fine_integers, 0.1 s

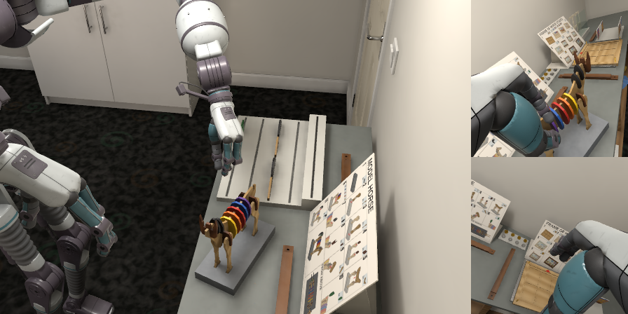R 599 -478 533, 1 0 -100, 100 0 1, 119, tips 21 -14 152, 30 130 154, 6 130 155. L 673 49 235, -2 -30 -95, -75 63 -18, 5, tips 22 -40 153, 24 -76 155, 9 -55 93. Base. Camera 1032 -919 1152, -24 72 -65, 95 30 -2
59943,-47812,53296,22183,22220,110,11900,2130,-1358,15191,2993,12960,15360,575,13027,15451,67261,4891,23530,12270,-27050,4007,503,2174,-3992,15329,2363,-7593,15470,889,-5477,9290,0,0,0

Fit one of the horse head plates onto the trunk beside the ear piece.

59974,-47845,53263,22186,22218,84,11900,2124,-1353,15192,2996,12954,15362,572,13022,15453,67770,8387,21849,14972,-25310,4313,544,2177,-3973,15333,2311,-7636,15554,889,-5467,9264,6,6,-1
